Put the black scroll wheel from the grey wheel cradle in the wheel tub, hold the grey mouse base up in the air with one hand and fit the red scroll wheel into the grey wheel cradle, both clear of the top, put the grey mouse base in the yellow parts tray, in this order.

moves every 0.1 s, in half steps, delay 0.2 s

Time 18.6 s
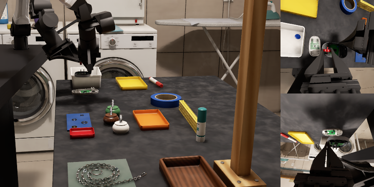C516 R454585617497579562400501494001 L447578629553585493528475407023

R495500504
hold
L505498496
L505500496500502500500
R497500503 L506504498502504504500
L506506493500506504500
L504512490498508505500
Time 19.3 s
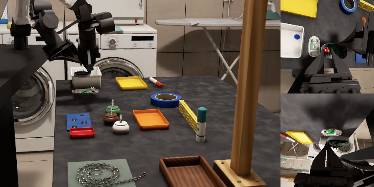C516 R454585617497578562400501493001 L448578628553585493528475407023

L501516491
L500516489
hold
hold
L500506494
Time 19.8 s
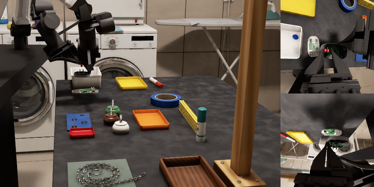C516 R454585617497578562400501493001 L448580628551586491526475407023

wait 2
L498508496
L496512495
L496516495500500500500
L498518496
L500518496
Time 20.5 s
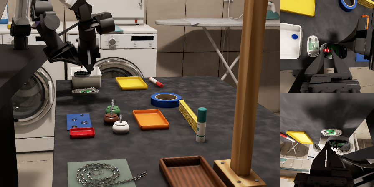C516 R454585617496578562400501493001 L448582627551586491526475407023

L502516495
L502512495
L504510494
hold
hold
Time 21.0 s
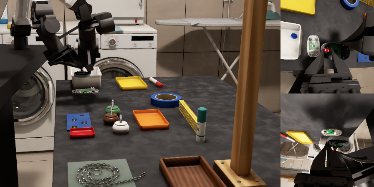C516 R454585617496578562400501493001 L448584627551586491526475407023

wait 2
L502504495
L502504495497498497500
L502508495
L502510495
L501512497499498498500
